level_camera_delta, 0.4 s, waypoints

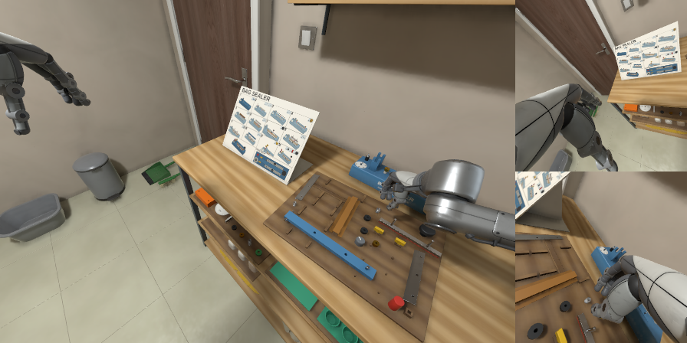R 409 478 422, 3 100 6, 19 -6 98, 23, tips 15 31 135, 26 70 135, 7 70 135, -11 43 71. L -374 156 357, 0 100 0, -6 0 -100, 104, tips 9 10 133, 25 -112 135, 6 -113 135, -11 -113 131. Base. Camera 570, 0 65 76, 100 0 0

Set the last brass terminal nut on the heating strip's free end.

R458519415498436500501t500499500i500500500m500500500r500501499 L500500501500500500500 B500500499
